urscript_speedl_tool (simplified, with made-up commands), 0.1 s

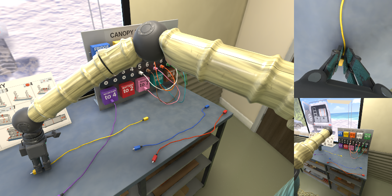R -438 565 376, -14 99 -8, 56 1 -83, 14. Camera 1439, -1 55 84, 100 3 0

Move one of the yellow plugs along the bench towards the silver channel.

speedl(in_tool([0.000, 0.000, 0.000, 0.00, 0.00, 0.00]), a=5)
rq_move(197)
